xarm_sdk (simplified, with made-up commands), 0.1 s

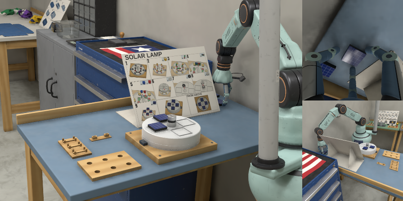R 517 -283 19, -1 1 -100, -9 100 1, 71, tips 0 -44 147, 38 22 147, -38 22 146. Base. Camera -691 1113 655, 73 -59 -34, -62 -79 4
arm.set_servo_cartesian([516.9, -282.7, 18.6, 179.6, -0.3, -175.0])
arm.set_gripper_position(426)
arm.move_thumb(0.0, -44.1, 146.8)
arm.move_index(37.6, 21.6, 146.7)
arm.move_middle(-37.7, 21.8, 146.5)
base.move(0.0, 0.0, 0.0)

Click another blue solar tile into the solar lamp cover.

arm.set_servo_cartesian([516.9, -282.8, 16.7, 179.6, -0.2, -175.0])
arm.set_gripper_position(428)
arm.move_thumb(0.0, -44.4, 147.0)
arm.move_index(38.2, 22.0, 146.9)
arm.move_middle(-37.9, 22.5, 147.0)
base.move(-0.1, 0.1, 0.0)
